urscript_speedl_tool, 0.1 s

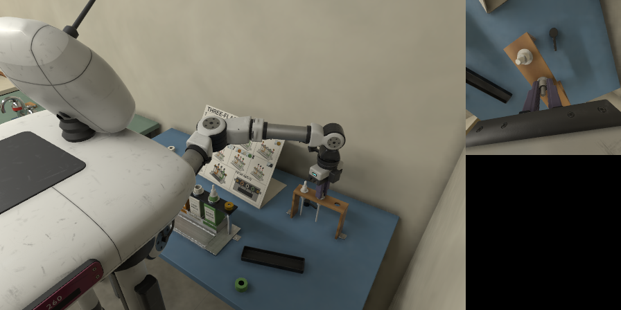R 291 704 812, -1 100 0, 81 0 58, 14. Base. Camera 852, -1 56 83, 100 1 0

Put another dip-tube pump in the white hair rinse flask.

speedl(in_tool([0.001, -0.002, -0.127, 0.00, 0.00, 0.00]), a=5)
rq_move(255)
set_base([0.000, 0.000, 0.00])
